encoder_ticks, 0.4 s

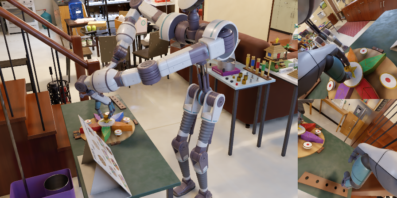R joints 46 110 -75 133 24 -36 88, 380 -541 965, 0 1 -100, 95 -32 0, 23, tips 24 28 133, 25 89 135, 8 55 93. L joints 86 -16 -98 43 97 -111 -155, 612 -226 904, 0 1 -100, 80 -60 -1, 24, tips 22 -37 153, 30 -83 154, 5 -82 155. Torso joints 546. Camera 1435 1262 1819, -56 -70 -43, -77 64 -3
2572,3298,1200,3565,2318,1636,3053,23,24,28,133,25,89,135,8,55,93,3028,1864,935,2537,3151,785,286,24,22,-37,153,30,-83,154,5,-82,155,546

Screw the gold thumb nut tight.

2572,3298,1201,3566,2319,1635,3052,23,24,28,133,24,89,135,8,55,92,3007,1906,997,2547,3216,842,516,32,22,-32,153,30,-85,154,5,-86,154,546
